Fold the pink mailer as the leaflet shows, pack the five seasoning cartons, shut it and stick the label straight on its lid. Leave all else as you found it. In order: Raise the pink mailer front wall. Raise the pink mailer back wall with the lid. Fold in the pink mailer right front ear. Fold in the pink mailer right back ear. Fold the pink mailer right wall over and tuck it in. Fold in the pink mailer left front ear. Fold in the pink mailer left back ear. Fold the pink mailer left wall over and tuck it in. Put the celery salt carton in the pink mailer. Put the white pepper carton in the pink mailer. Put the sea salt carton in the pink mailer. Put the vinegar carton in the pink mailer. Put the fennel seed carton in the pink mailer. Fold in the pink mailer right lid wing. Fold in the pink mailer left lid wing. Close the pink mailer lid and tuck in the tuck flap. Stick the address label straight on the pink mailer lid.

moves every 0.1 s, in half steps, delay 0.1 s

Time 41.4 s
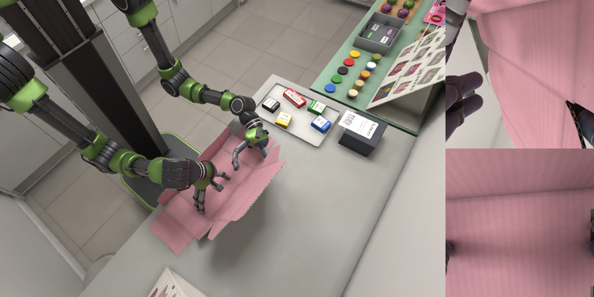C561 R471711324515598484436497423126t500425645i512574647m488574647e379690353 L502696338472516405595518475067t500542646i512458647m488458647e431696444

L494540518560540454500t500497500
L486546516566520458500
L480548512562500466500
Rt500512504m500464507 L480540506550488472500
L486538504526486472500t500497500
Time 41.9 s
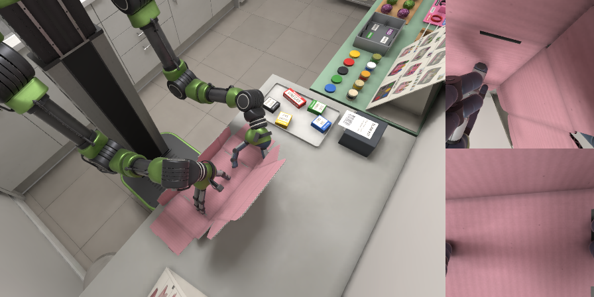C561 R471711324515598484436498423126t500425646i512574647m488574647e379690353 L500705343464562431590504456067t500542646i512458647m488458647e438694438

L490542502504490472500t500497500
L492538502494496480500t500497500
hold
hold
L496532500
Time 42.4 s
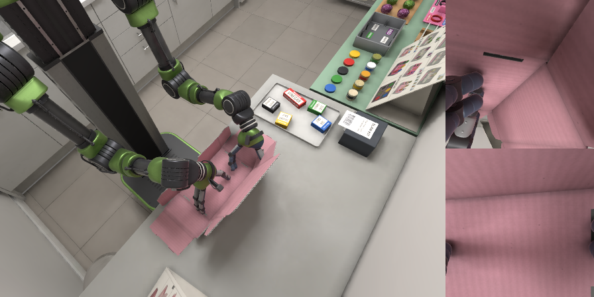C561 R471711324515598484436498423126t500425645i512574647m488574647e379690353 L499708343480572433592490462069t500545645i512459646m488458647e432696440

hold
Lt500495501
R496534496 L496530498i500498501
R498530488504502502500 L496526496502502502500t500494501
R502526490 L498524500
R510526500 L508524510i500498501
R520526512502502498500m500467506 L516524520
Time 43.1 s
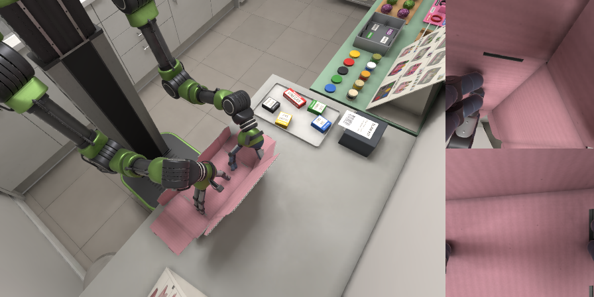C561 R470711323514598484436497424126t500424645i512574647m488572647e380690352 L499708343480572434592491462069t500544645i512458646m488458647e432696440

R528526524 L524524530502500502500i500498501
R530526528m500468506 L524526530t500495500
R524526522m500468506 L516530520t500496500
Rt500510504m500468506 L506532510500500500500
Rm500468506 Lt500498500
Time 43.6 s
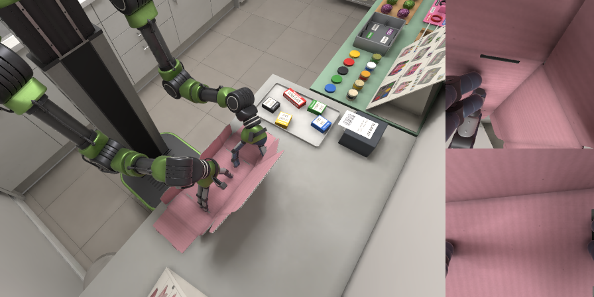C561 R474711326516598486436499423126t500427646i512574647m488573647e381689353 L502708347479572434592491461067t500542645i512457647m488458647e433696441

hold
Rt500507503
Rt500506503
Rt500505502 Lt500498501
R508524506t500505500i500497500m500480505
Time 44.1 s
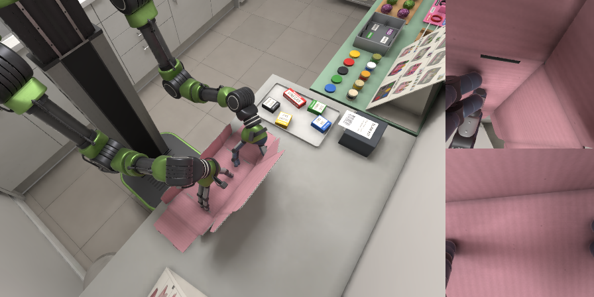C561 R474711326516598486437500423126t500428647i512574647m488574647e381689353 L502708347479572434592491461068t500542645i512457646m488458647e433696441

R506502504t500510499i500489500m500495502
R504474500t500509499i500488500m500498501
R488436494500504502500t500511499i500489499m500498501 Lt500497500
R468400488502502496500t500510499i500490499 Li500501501
R438380482514502484500t500510500i500489500 Lt500498500i500503501
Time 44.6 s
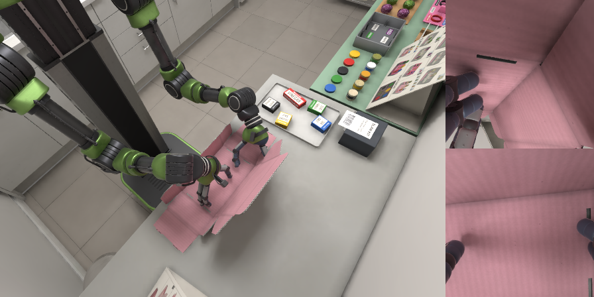C561 R474705326515598486435499424110t500439646i512559647m488573647e383689353 L502708347478572434592492461070t500543646i512454646m488458647e433696441

R416374476526504470500t500512500i500488500 Li500504501
R396386472538504460500t500505500i500496500m500495501
R382402474544504452500t500518499i500487500m500482503 Li500504501
R366430478548502450500t500504500i500497500m500495499 Li500505501
R356458484548502450500m500493498 Lt500498500
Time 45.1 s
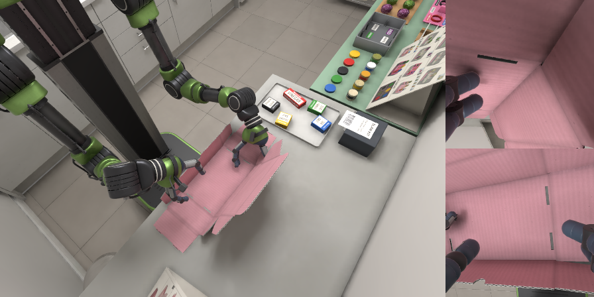C561 R454681321540592507437532429080t500457646i512544647m488563649e373691347 L502708347478572434592492461070t500544646i512455646m488458647e433696441

R352484492548502450500t500495500m500495498
R356504502548502450500m500491499 Li500506502
R376530524540502458500m500489500
R406556546528502468500m500489500
R456576556516502482500t500512499i500491500m500494501 Li500506501
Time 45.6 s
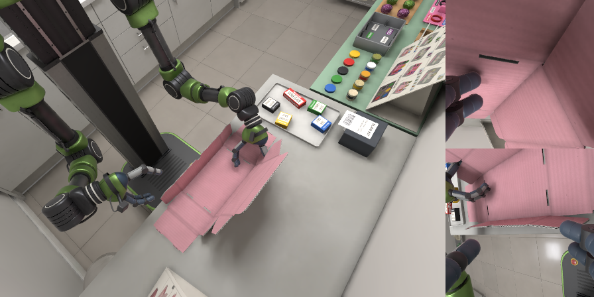C561 R425680321568566533455572447078t500453646i512545647m488552647e350697360 L502708347478572435592492461070t500544645i512456647m488458647e433695441

R500586550t500500499i500501500m500499500
R538570516t500498500i500502500m500497500 Lt500497500
R558546476
R572524448 Li500506501
R578512440 Lt500497501
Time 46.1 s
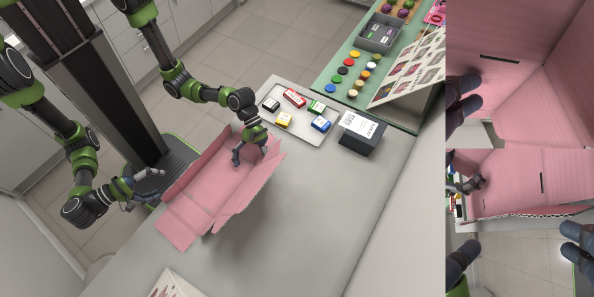C561 R428694325572560535459577451074t500454645i512545647m488546647e344698373 L502708347478572434592492461069t500544645i512457647m488458647e433695441

R586504452
R592498470
R592492498 Li500507501
R590490526
R578490552
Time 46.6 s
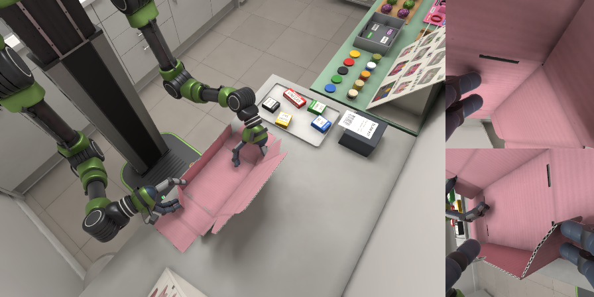C561 R446694318571561536459577451075t500454645i512546647m488545647e352697359 L502708347478572435592492461070t500544646i512456647m488458647e433695441

R564490570i500499500
R544494570
R528498564 Lt500496500i500508500
R516502552
R508504542m500498499
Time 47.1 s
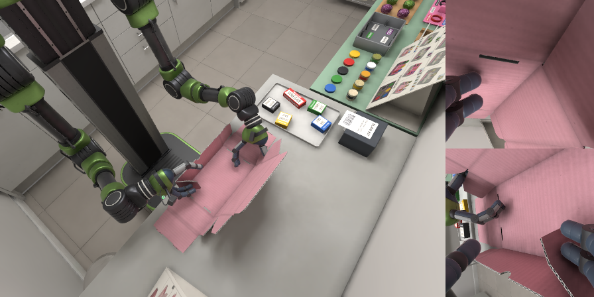C561 R457693331571561535458577451075t500454645i512546647m488547647e353697362 L502708347478572434592492461069t500544646i512456647m488458647e433695441

R504504528
R502502516 Li500509501
R502502508m500499500
hold
R502502504 Li500510501
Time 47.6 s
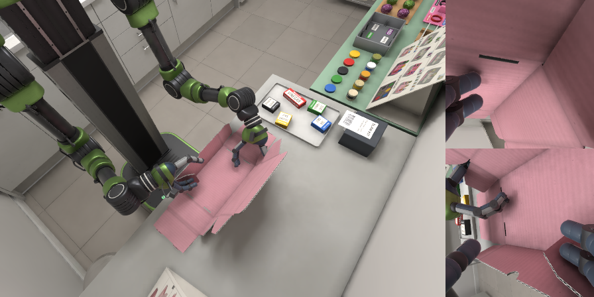C561 R457693336571561535459577451075t500454645i512546647m488545646e350697364 L502708347478572434592492461069t500543645i512456646m488458647e433696441

hold
R502500504m500499501 Lt500498501
R502500504
Lt500498500
Lt500497500i500510500
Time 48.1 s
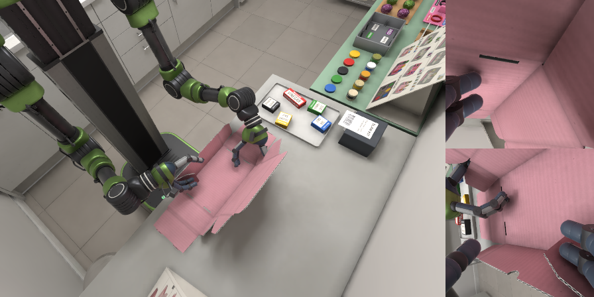C561 R457693336571561535459577451075t500454645i512546647m488545647e350698365 L502708347478572434592492461070t500544646i512456647m488458647e433695441

Li500511500
Lt500497500
Rm500500499
Rm500500499
Rm500501500
hold
Rm500500501 Lt500496501
hold
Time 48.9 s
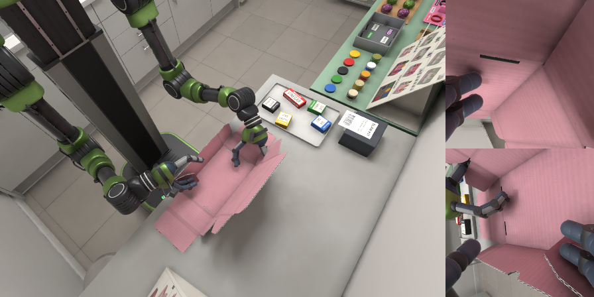C561 R457693336571560535459577451075t500454645i512546647m488546647e350698365 L502708347478572435592492461070t500544645i512457646m488458647e433696441

R506502502 Li500511501
R506504502
Li500512500
Li500512500
Rm500500499
hold
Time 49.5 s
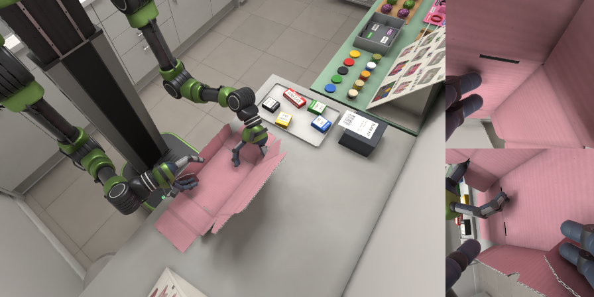C561 R457693336571560535459577451075t500454645i512546647m488545647e350698365 L502708347478572434592492461069t500544646i512457647m488458647e433696441

hold
R500500474t500505500i500495500m500495500
R492502446
R472506416t500505500i500495500m500495500 Li500513500
R450508406t500505500i500495500m500495500 Lt500496500
R422512426t500505500i500495500m500495500
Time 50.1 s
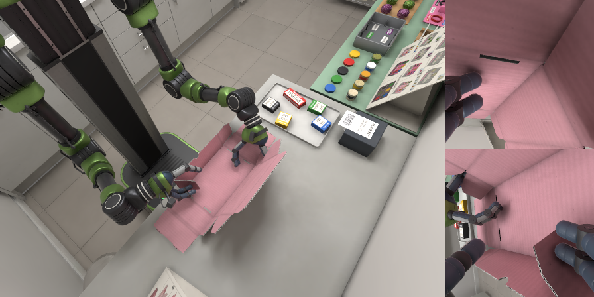C561 R455694327572560535459577451065t500459645i512541647m488540646e352697361 L502708347478572434592492461069t500544646i512457647m488458647e433696441

R402510464t500505500i500495500m500495500
R398508516t500505500i500495500m500495500
R408504556t500505500i500495500m500495500
R438504588t500505500i500495500m500495500 Lt500497500
R470506600t500505500i500495500m500495500
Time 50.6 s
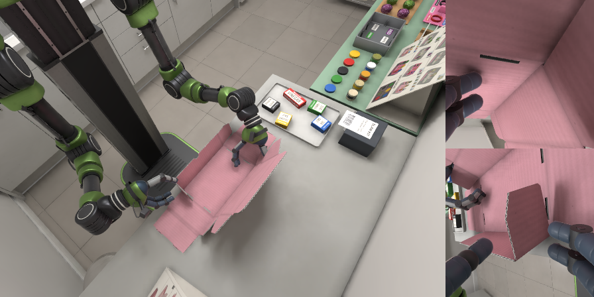C561 R435696325572560535459577451050t500466646i512534647m488533646e347698366 L502708347478572435592492461069t500543645i512457647m488458647e433696441

R504506588t500505500i500495500m500495500
R526506562t500505500i500495500m500495500 Lt500497501
R544506520t500505500i500495500m500495500 Li500513499
R544506482t500505500i500495500m500495500 Lt500497501
R502498452t500505500i500495500m500495500
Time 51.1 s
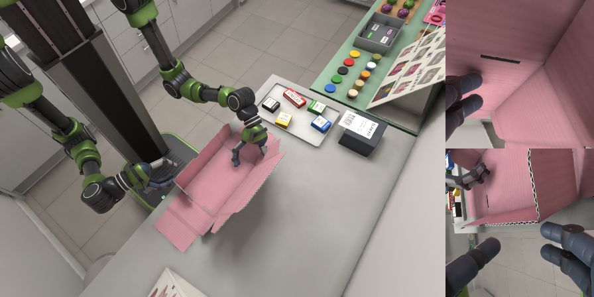C561 R437697338571561535459577451035t500474646i512527647m488526646e339697377 L502708347478572434592492461069t500544646i512458646m488458647e433696441

R452490432t500505500i500495500m500495500
R434486404t500505500i500495500m500495500
R450490382t500505500i500495500m500495500 Li500511500
R496502368t500505500i500495500m500495500 Lt500496500
R538512366t500505500i500495500m500495500 Li500510501
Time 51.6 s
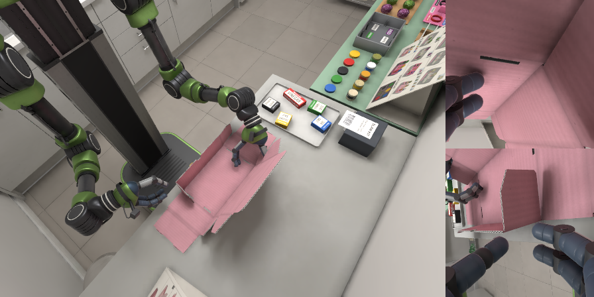C561 R429695319572560535459577452021t500481646i512519647m488519646e346698369 L502708347479572435591491461069t500544646i512459646m488458647e433696441

R566520368t500505500i500495500m500495500
R580522374496500502500t500505500i500495500m500495500
R592524388482504502500t500505500i500495500m500495500
R604524402466508502500t500505500i500495500m500495500 Li500509501
R616524416450512504500t500505500i500495500m500495500
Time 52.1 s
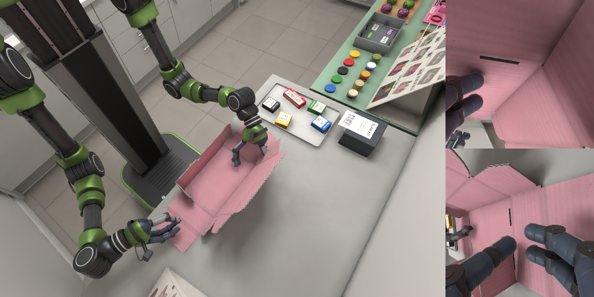C561 R444700293572562533459575448006t500489646i512512647m488512647e358693343 L502708347478573435591492460068t500543645i512459646m488458647e433696441

R620522434446514504500t500505500i500495500m500495500
R610522478456512502500i500495500m500495500 L500530504
R586520522476508502500t500503499i500497499m500498499 Li500508501
R530504550508498506500t500513494i500490496m500490496
R478486558538490510500t500522487i500482491m500483491 Lt500498500
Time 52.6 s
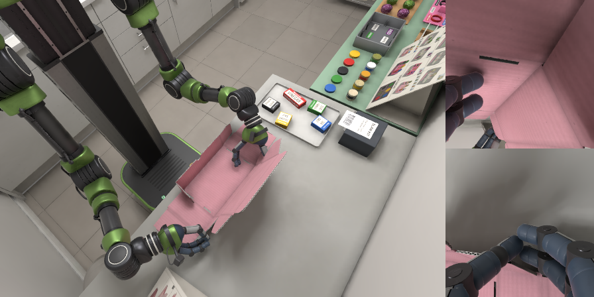C561 R466704285572569510453558433000t500496645i512506646m488506646e368689337 L502708347478573435591492460068t500543645i512459646m488458647e433695441

R450480568560484514500t500523485i500480489m500480489
R454480580564482516500t500515491i500486493m500486493 Li500507501
R478478590550486512500t500508495i500493496m500492496 Lt500498501
R508478594530490506500t500508496i500492496
R540484590t500517489i500484492m500484492
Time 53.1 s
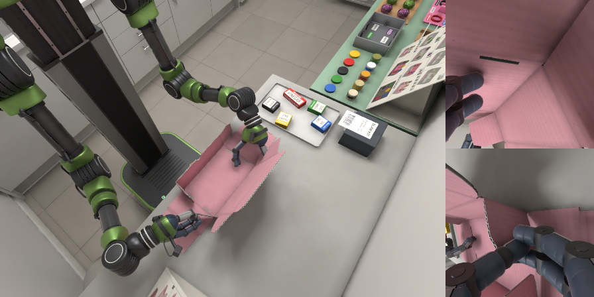C561 R458700301563566541453575453000t500500642i512503645m488503645e367690338 L502708347478573435592492460068t500544645i512459646m488458647e433696441

R562490580t500516491i500486493m500485493 Li500506501
R566498560t500512494i500489495m500488495
R560504538t500507496i500493496m500492496
R548508522500500500500t500505497i500494497m500494497
R538508514t500503498i500496498m500495498 Li500506502
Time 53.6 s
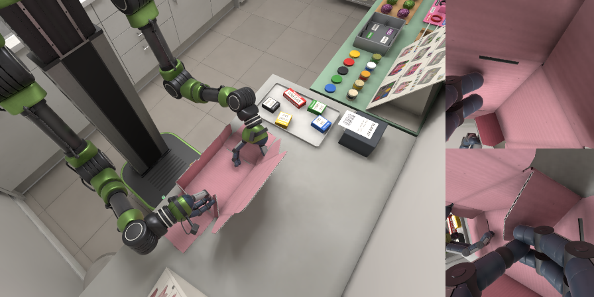C561 R471699315562565545453576455000t500500643i512503645m488503646e370691343 L502708347478573435591492460069t500544646i512458646m488458647e433695441

R524506508t500498501i500499500m500499500 Li500505502
R514502504t500497501i500501500m500501500
Ri500501500
R504500500i500501500 Lt500497500
hold
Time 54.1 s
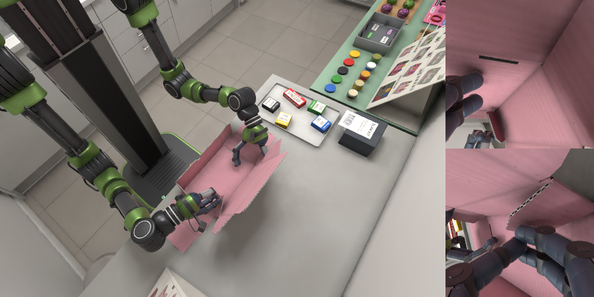C561 R474699316562565545453576455000t500498643i512504646m488504646e371690343 L502708347478573435591492460069t500544646i512458647m488458647e434695440

R504502500 Li500504501
Rm500501500 Lt500497500
R504500502
hold
Rt500498500i500501500 Li500504501
